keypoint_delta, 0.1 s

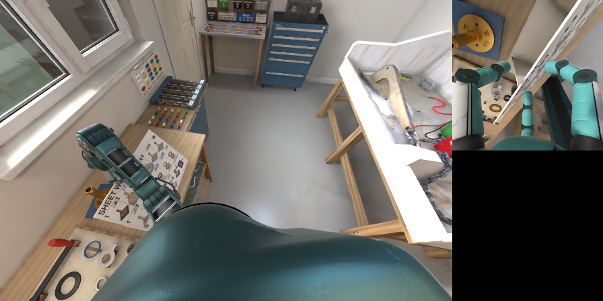R -431 558 277, 0 100 -1, 98 0 -18, 61, tips 0 -39 152, 34 19 152, -34 19 152. Base. Camera 832, 0 83 56, 100 0 0

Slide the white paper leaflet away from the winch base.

R500514499504500499495500501t500500500i500500500m500500500 B500500500
